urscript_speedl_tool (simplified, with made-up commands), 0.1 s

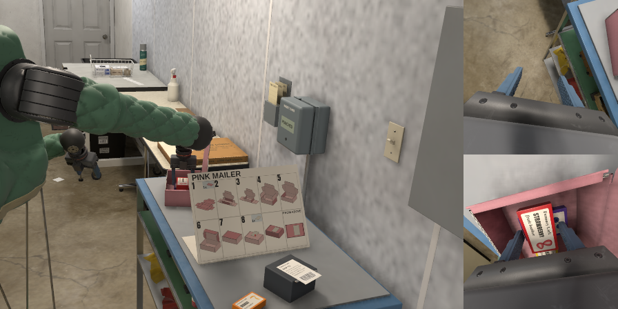R -162 844 2042, 0 100 0, 100 0 8, 68. L -520 752 1858, 10 82 57, 98 2 -20, 70. Base. Camera 893, 2 33 95, 100 -6 0

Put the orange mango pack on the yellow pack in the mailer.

right: speedl(in_tool([0.004, -0.003, -0.169, 0.00, 0.00, 0.00]), a=5)
right: rq_move(97)
left: speedl(in_tool([0.001, 0.000, 0.005, 0.00, 0.00, 0.00]), a=5)
left: rq_move(93)
set_base([0.000, 0.000, 0.00])
